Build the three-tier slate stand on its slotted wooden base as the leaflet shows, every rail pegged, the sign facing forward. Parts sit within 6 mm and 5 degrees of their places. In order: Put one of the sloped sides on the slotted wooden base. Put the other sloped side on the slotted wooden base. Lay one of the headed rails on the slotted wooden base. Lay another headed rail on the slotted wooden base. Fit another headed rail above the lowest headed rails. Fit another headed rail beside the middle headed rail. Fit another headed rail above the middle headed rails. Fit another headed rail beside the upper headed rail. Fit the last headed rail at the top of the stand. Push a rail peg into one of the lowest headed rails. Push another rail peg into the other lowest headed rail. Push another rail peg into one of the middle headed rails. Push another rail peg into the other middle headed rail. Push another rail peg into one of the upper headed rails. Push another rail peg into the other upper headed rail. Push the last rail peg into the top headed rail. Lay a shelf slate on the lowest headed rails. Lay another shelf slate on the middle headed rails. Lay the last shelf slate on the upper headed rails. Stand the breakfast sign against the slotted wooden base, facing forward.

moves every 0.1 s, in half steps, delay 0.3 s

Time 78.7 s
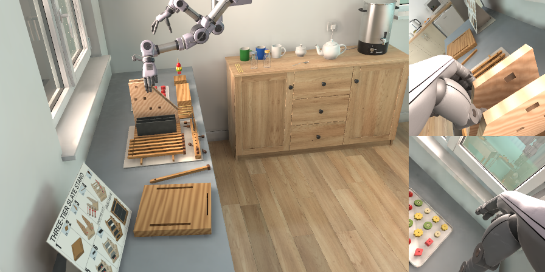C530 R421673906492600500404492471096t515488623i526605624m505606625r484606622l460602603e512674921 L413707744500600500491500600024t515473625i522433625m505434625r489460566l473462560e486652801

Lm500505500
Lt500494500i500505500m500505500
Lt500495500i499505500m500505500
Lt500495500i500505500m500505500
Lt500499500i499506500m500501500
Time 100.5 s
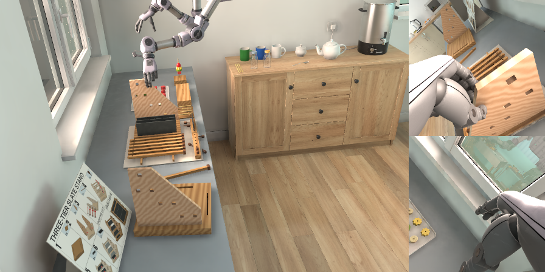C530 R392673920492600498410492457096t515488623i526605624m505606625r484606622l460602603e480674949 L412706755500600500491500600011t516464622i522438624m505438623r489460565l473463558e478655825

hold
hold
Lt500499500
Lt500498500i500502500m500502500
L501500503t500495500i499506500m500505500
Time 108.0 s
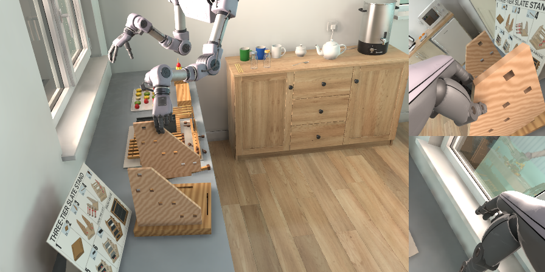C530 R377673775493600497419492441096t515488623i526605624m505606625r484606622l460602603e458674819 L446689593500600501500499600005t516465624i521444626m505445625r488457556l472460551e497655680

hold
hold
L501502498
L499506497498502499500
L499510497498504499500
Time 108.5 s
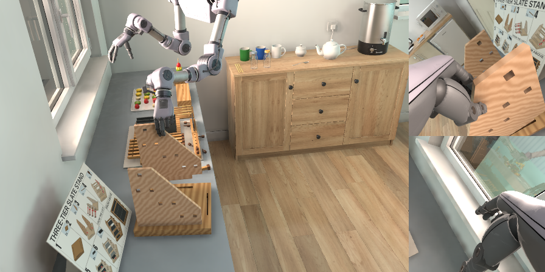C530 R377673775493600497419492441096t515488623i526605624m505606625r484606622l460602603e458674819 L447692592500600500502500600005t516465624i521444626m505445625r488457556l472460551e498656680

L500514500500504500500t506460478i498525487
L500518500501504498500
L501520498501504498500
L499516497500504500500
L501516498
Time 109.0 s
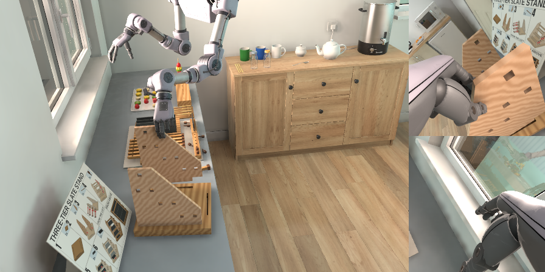C530 R377673775493600497419492441096t515488623i526605624m505606625r484606622l460602603e458674819 L447695591500600500505500600005t516465624i521444626m505445625r488457556l472460551e498656680

L500512500
L500508500
L498504499
L500502500
L500500500
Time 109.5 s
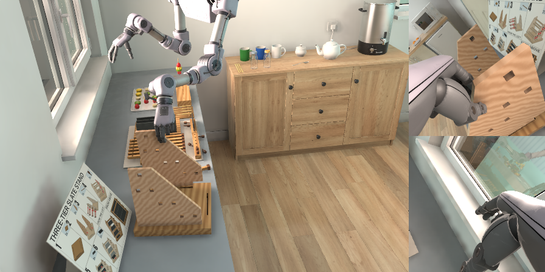C530 R377673775493600497419492441096t515488623i526605624m505606625r484606622l460602603e458674819 L447699591500600500507500600005t516465624i521444626m505445625r488457556l472460551e498656680

hold
hold
hold
L499498497
hold
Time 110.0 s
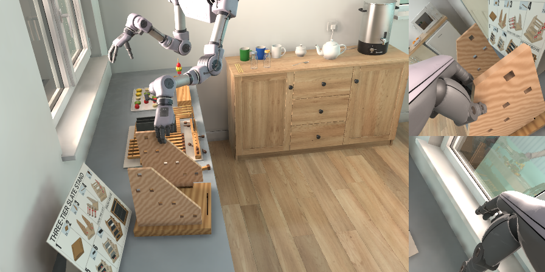C530 R377673775493600497419492441096t515488623i526605624m505606625r484606622l460602603e458674819 L447700591500600500507500600005t516465624i521444626m505445625r488457556l472460551e498656681

L498496495
hold
L498496495
hold
hold
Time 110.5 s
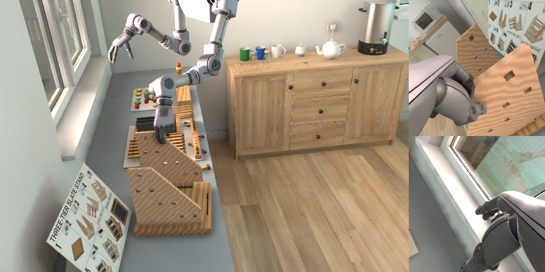C530 R377673775493600497419492441096t515488623i526605624m505606625r484606622l460602603e458674819 L446700591500600500507500600005t516465624i521444626m505445625r488457556l472460551e498656680

hold
L501506498
L500514500
L500518500
L500516500
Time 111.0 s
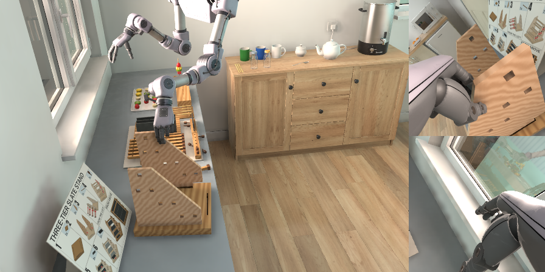C530 R377673775493600497419492441096t515488623i526605624m505606625r484606622l460602603e458674819 L446700590500600500507500600005t516465624i521444626m505445625r488457556l472460551e498656680

hold
hold
hold
L502504505
L505512510
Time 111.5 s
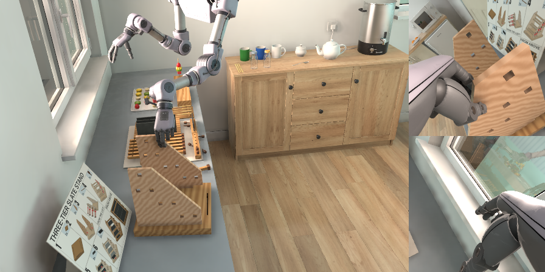C530 R377673775493600497419492441096t515488623i526605624m505606625r484606622l460602603e458674819 L446704590500600500507500600005t516465624i521444626m505445625r488457556l472460551e497656680

L507516515
L506512513502498501500
hold
hold
L499500502
hold
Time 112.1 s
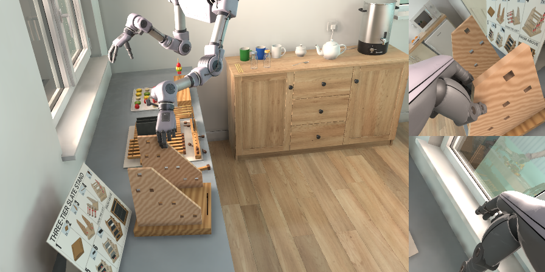C530 R377673775493600497419492441096t515488623i526605624m505606625r484606622l460602603e458674819 L448707593500600500507500600005t515465624i521444626m505445625r488457556l472460551e499658682

R500500496499498502500 L500502500t504469486i498519491m500515491
R496498477495490507500 Lt501489497i499507498m500506498
R493494457489482511500 Lt500501500i500499500m500499500
R491492441485476516500
R490494432482474519500 Li500499500m500499500
R490496430482472519500 Lt500500499i500499500m500499500
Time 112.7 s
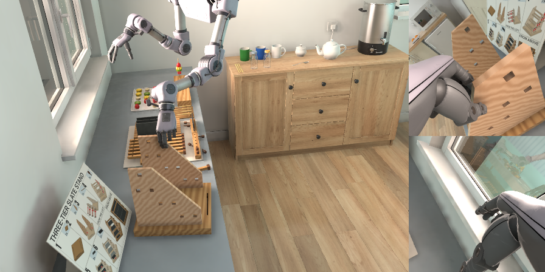C530 R376673773491599495421490439096t515488623i526605624m505606625r484606622l460602603e458674818 L448707593500600500506500600006t515466624i521444626m505445625r488457556l472460551e499658682

R493496429481472521500 Lt500502500i500497500m500497500
R493498429481472521500 Lt500505499i501492499m500492499r500501503l500501502
R496500428482470519500 L500496500t500508500i501489499m500490499r500501505l500501504
R496502428481470521500 L500478500t500509500i501489499m500490500r500501505l500501504
R497504430481472521500 L499456502t500505501i501494500r500501505l500501505
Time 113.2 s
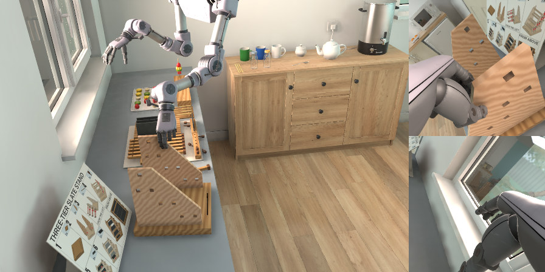C530 R373671756479596480439471426096t515488623i526605624m505606625r484606622l460602603e461673810 L448707593500600500506500600011t515468624i521442626m505442626r488457556l472460551e499658682

R500506427482470519500 L505432504r500501505l500501504
R499506429482470519500 L512424513499498502500r500501504l500501504
R501508430480472518500 L533458536499490504500
R503512430481470521500 L556504562500484504500r500501501
R505514431481470521500 L564532574500482504500
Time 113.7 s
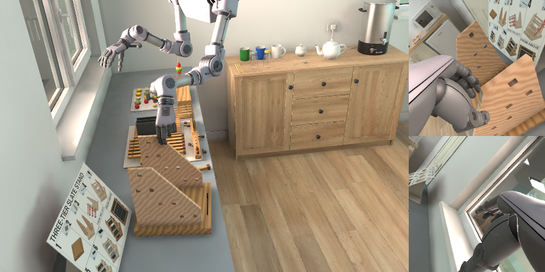C530 R372672734471585456470448420096t515488623i526605624m505606625r484606622l460602603e460673806 L448699594500600500506500600032t515477624i523429625m505430625r489459563l473462557e501658682

R504514429482470519500 L565534576500480506500
R506514427482472519500 L564532574500480506500
R506518427482470519500 L566534574500480506500
R509520426482470519500 L566534574500482504500
R509520431482470519500 L562532573502482505500
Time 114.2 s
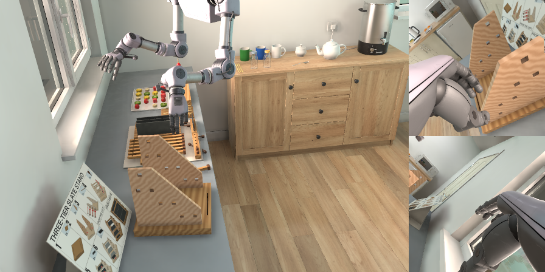C530 R373674715471571435502433426096t515488623i526605624m505606625r484606622l460602603e453672802 L461697608495600498493501600032t515477625i523429625m505430625r489460566l473462560e517666692

R509518437485474518500 L561530570500482506500
R508514452488480515500 L558530567500482506500
R506508472493488508500 L548524555500486504500
L533516538501490503500
L516508519
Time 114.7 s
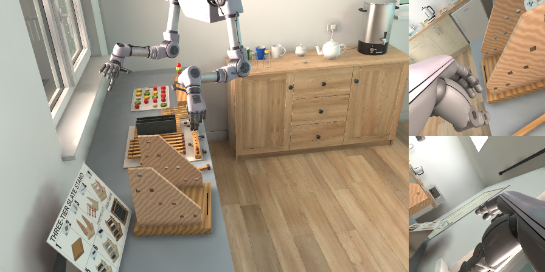C530 R375678695479555419532425442096t515488623i526605624m505606625r484606622l460602603e441669795 L477705628490599497475501597032t515477625i523429625m505430625r489460566l473462560e536671709

L506504507
hold
hold
hold
hold
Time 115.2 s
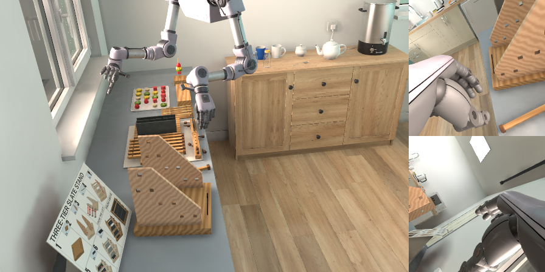C530 R376679692482551416537425446096t515488623i526605624m505606625r484606622l460602603e438668793 L485709637488599496468500595032t515477625i523429625m505430625r489460566l473462560e544671717

R500506500 L500504500
R500516500e498514499 L500516500e500516500
R500528500e498530499 L500530500e500532500
R500542500e498542499 L500540500e500542500
R500550500e498542499 L500548500e499544502
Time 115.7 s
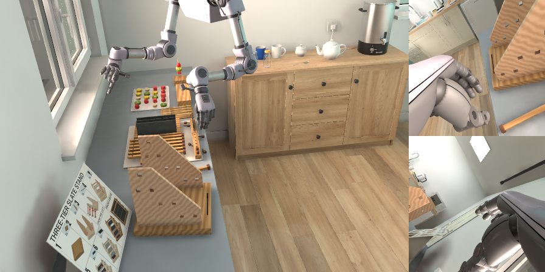C530 R376679692482551416537425446096t515488623i526605624m505606625r484606622l460602603e438668793 L485710637488599496468500595032t515477625i523429625m505430625r489460566l473462560e544671717

R500552500e497542501 L500552500e499544504
R500548500e498542499 L499548502e499544502
R500542500e498542499 L500542500e499542502
R500540500e498540499 L500540500e500542500
R500538500e498542499 L500540500e500542500
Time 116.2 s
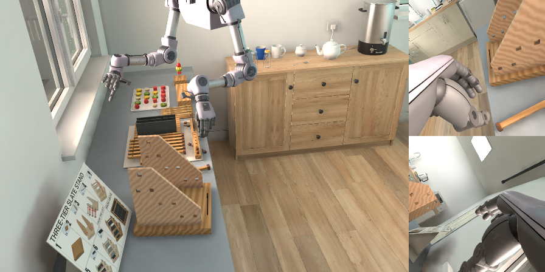C530 R376691692482551416537425446096t515488623i526605624m505606625r484606622l460602603e437678793 L485721637488599496468500595032t515477625i523429625m505430625r489460566l473462560e544680717

R500538500e500540500 L500538500e500542500
R500540500e498542499 L500540500e500542500
R500542500e498542499 L500540500e500542500
R500542500e498542499 L500544500e500542500
R500542500e498540499 L500542500e500542500
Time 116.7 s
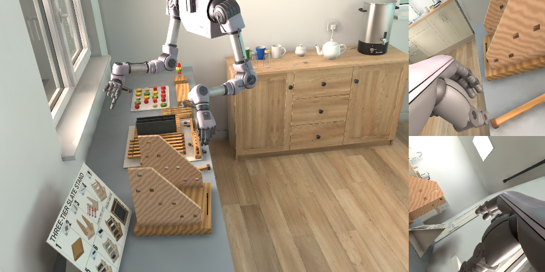C530 R376700692482551416537425446096t515488623i526605624m505606625r484606622l460602603e437689793 L485731637488599496468500595032t515477625i523429625m505430625r489460566l473462560e544692717

R500542500e498540499 L500542500e500542500
R500540500e500542500 L500540500e500542500
R500536500e500542500 L500538500e501542498
R500528500e501542498 L500528500e501540496
R500514500e501526498 L500514500e501526498
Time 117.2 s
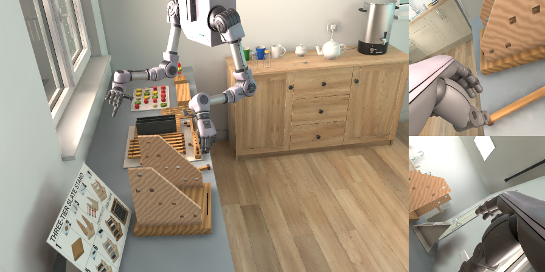C530 R376713692482551416537425446096t515488623i526605624m505606625r484606622l460602603e437700793 L485743637488599496468500595032t515477625i523429625m505430625r489460566l473462560e544703717

hold
hold
hold
hold
L501504498t500499500
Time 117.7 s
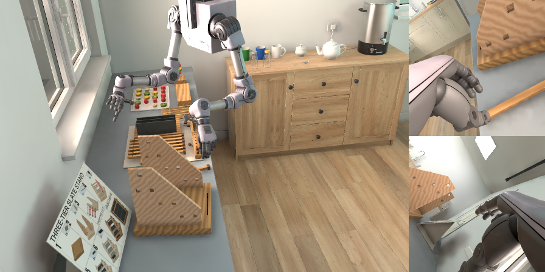C530 R376718692482551416537425446096t515488623i526605624m505606625r484606622l460602603e438708793 L485749637488599496468500595032t515477625i523429625m505430625r489460566l473462560e544710717

L498520495t500496500i500503500m500504500
L495538492t500494500i500504500m500505500
L495552492i500504500m500505500
L496560494498502499500t500496500i500504500m500504500
L499556497t500496499i500501500m500502500
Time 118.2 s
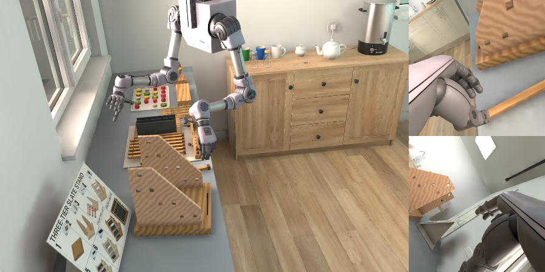C530 R376718692482551416537425446096t515488623i526605624m505606625r484606622l460602603e438708793 L485752636488599496468500595029t515475625i522431625m505432625r489460566l473462560e543710717

L500548500500500500500t501485495i499507498m500507497r500500498l500500498
L502536501t500499500i500502500m500501500r500500501l500501500
L500526500t500495499i500503499m500503499r500500499l500500499
L502518501r500499498l500500498
Lt501495499i500502500r500500497
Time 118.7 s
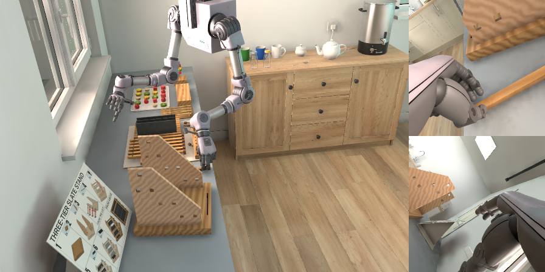C530 R376718692482551416537425446096t515488623i526605624m505606625r484606622l460602603e438708793 L484765635489599496469500595010t516463622i522438624m505439624r489460565l473462559e540711718

L500500500t501495498m500503499r500500497l500500498
Li500502500r500500497l500500498
Lt501493498i500503499m500504499l500500498
Lt501491498i500504499m500505499r500499498l500499498
Lt501490497m500506498
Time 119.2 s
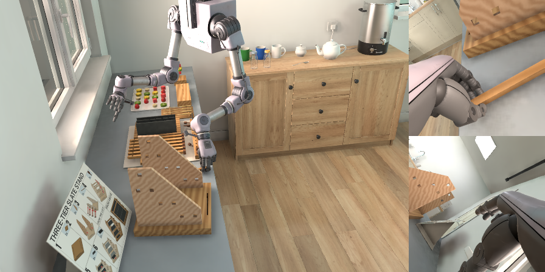C530 R376718692482551416537425446096t515488623i526605624m505606625r484606622l460602603e438708793 L484768635488599496469500595011t515464623i522438625m505439624r489460562l473462556e540711718

Lt501489497i500505499m500507498
Lt501487496i500506498m500508497
Lt502486495i499507498
Lt502484495m500509497
Lt502483494i499508498m500509496
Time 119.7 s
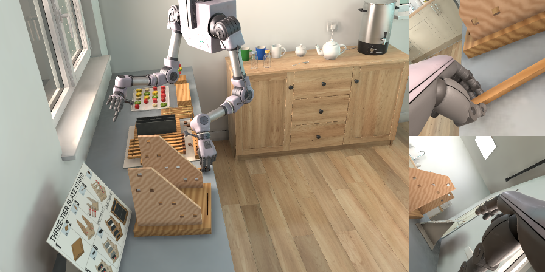C530 R376718692482551416537425446096t515488623i526605624m505606625r484606622l460602603e438708793 L484768635488599496469500595010t515464623i522439625m505439625r488459560l473461554e540711718

hold
Lt502481493i499509497m500511496
L500498500t503480492i499510496m500511495r500499499l500500499
L500482500t503479491m500512495
L500462500
L497436501500504500500t503477490i499511496m500513494r500500499l500499499
L493422506500508500500
L485428516499520497500t502476489i499513495m500513494r500500499
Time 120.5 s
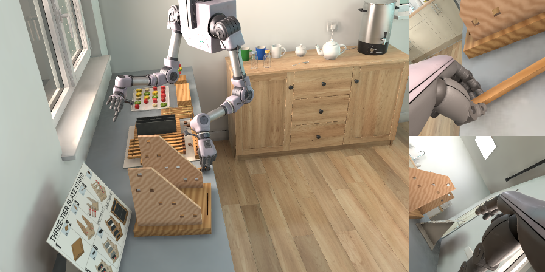C530 R376718692482551416537425446096t515488623i526605624m505606625r484606622l460602603e438708793 L484767635489599496469500595009t515463623i522440625m505440625r488458559l473461554e540711718

L475446525497532497500t502475488i499514495m500514493
L471454530497538497500t503474488
L471456530497538497500t503473487i499515495m500515493r500500499l500500499
L472456528497538497500
L471456530497540497500t503471486i499516494m500516492r500499499
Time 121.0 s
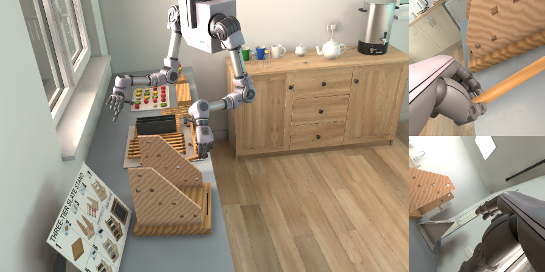C530 R376718692482551416537425446096t515488623i526605624m505606625r484606622l460602603e438708793 L481750638489599496482502598008t516463623i522439625m505440625r488458558l472460553e543711719

L471458530497538497500t503470485
L472458528496538499500
L470456527496538499500
L472456528497538497500t504469484i499517493m500517491r500500499l500499499
L471458530497538497500
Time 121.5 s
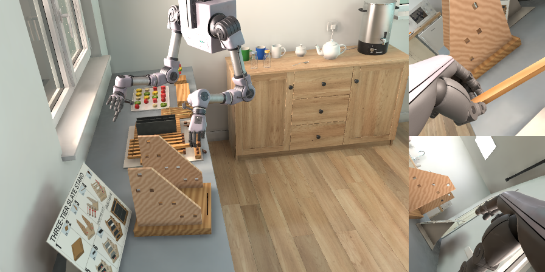C530 R376718692482551416537425446096t515488623i526605624m505606625r484606622l460602603e438708793 L474738646492600496517505598008t516463623i522439625m505440625r488457557l472460552e542711724

L471458530497538497500
L472456528497538497500
L472456528497538497500
L471456530497538497500
L472458528497536497500
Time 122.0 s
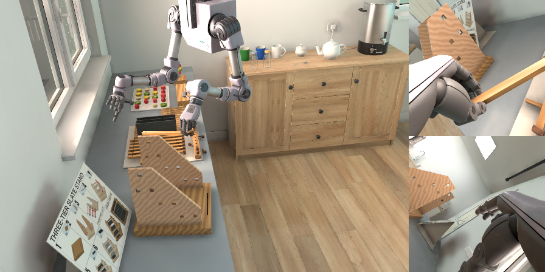C530 R376719692482551416537425446096t515488623i526605624m505606625r484606622l460602603e438708793 L466726654494600495551507586008t516462623i522439625m505440625r488457556l472460551e537712727

L475462525499532497500
L479468522499528497500
L489482513499518497500
L496494505500506500500
hold
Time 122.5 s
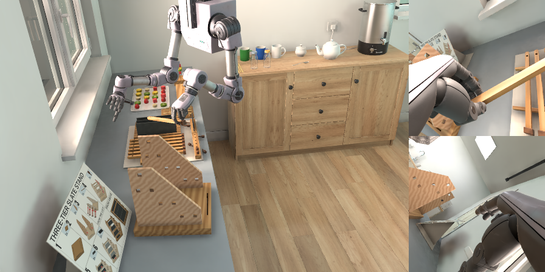C530 R376718692482551416537425446096t515488623i526605624m505606625r484606622l460602603e438708793 L459715661495600494576508564008t516462623i522439625m505440625r488457556l472460551e527713727

hold
hold
B499502498
B497507495
B495514492
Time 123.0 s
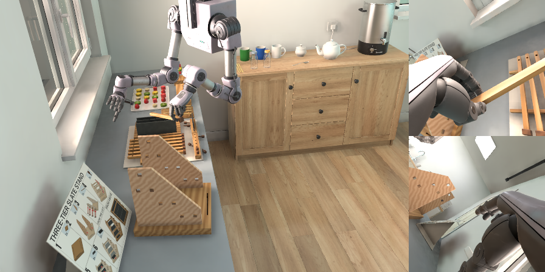C530 R376719692482551416537425446096t515488623i526605624m505606625r484606622l460602603e438708793 L458713663495600494581508558008t516462623i522439625m505440625r488457556l472460551e524713726

B493520489
B492526486
B490530483
B488536479
B486541476
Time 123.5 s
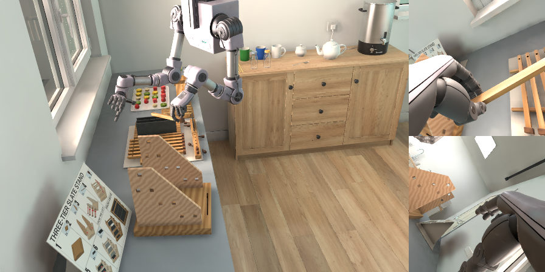C530 R378718692480551417536425445096t515488623i526605624m505606625r484606622l460602603e443708791 L459713661495600494582508557008t516462623i522439625m505440625r488457556l472460551e528713722

B485546474
B484549472
B483554470
B482557468
B481560466
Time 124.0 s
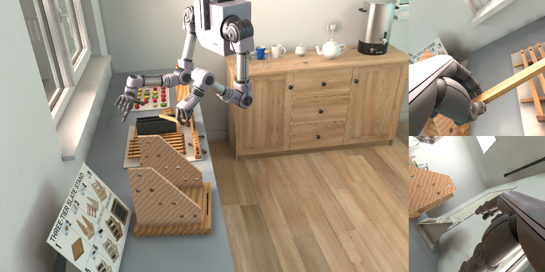C530 R388719689474551418532425443096t515488623i526605624m505606625r484606622l460602603e460708783 L466713653495600494586507551008t516462623i522439625m505440625r488457556l472460551e540713708

B480564463
B479567462
B479567462
B478570460
B478570460
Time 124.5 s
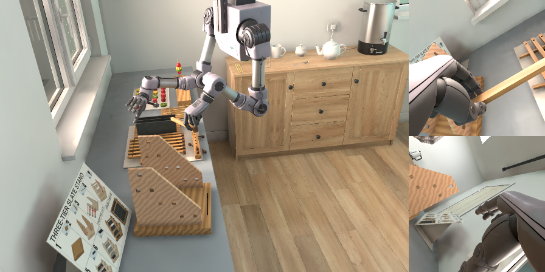C530 R404718683463551422524425439096t515488623i526605624m505606625r484606622l460602603e487708767 L477713636494600495592507539008t516462623i522439625m505440625r488457556l472460551e557713683

B478571460
B478573458
B478572459
B478572459
B479569461
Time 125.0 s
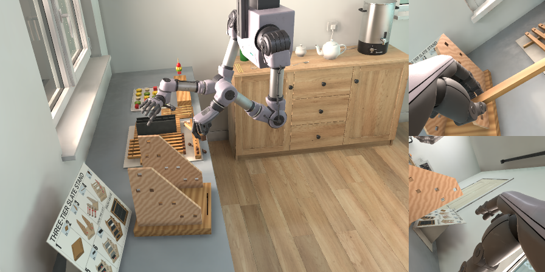C530 R422718673452551429515425436096t515488623i526605624m505606625r484606622l460602603e516708744 L487713616493600496597507525008t516462623i522439625m505440625r488457556l472460551e572713651

B479567461
B479566462
B480564464
B481561466
B482556468
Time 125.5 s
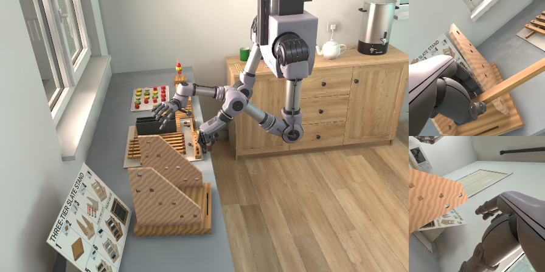C530 R437718660442551436505425434096t515488623i526605624m505606625r484606622l460602603e541708717 L493713594493600497599507510008t516462623i522439625m505440625r488457556l472460551e583713616

B483552470
B485548472
B486544475
B487540477
B488535480
